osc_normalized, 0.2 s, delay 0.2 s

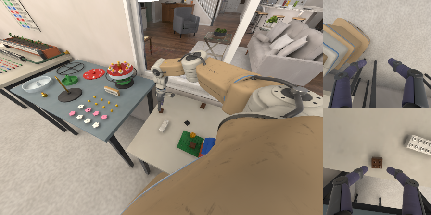R 475 -405 57, 0 0 -100, -55 84 0, 44, tips 0 -30 146, 0 30 146. L 277 342 133, 0 0 -100, 73 68 0, 51, tips 0 34 146, 0 -33 146. Base. Head -42 48. Camera 81 -53 639, 49 -45 -75, -67 -74 0

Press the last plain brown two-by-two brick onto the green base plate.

[0.002, -0.002, -0.072, 0.002, 0.008, 0.000, 0.28, 0.000, 0.000, 0.000, 0.000, 0.000, 0.000, 0.000, 0.000, 0.000, 0.000, 0.000, 0.000, 0.18, 0.000, 0.000, 0.000, 0.000, 0.000, 0.000, 0.000, 0.000, 0.000, 0.000, 0.000]
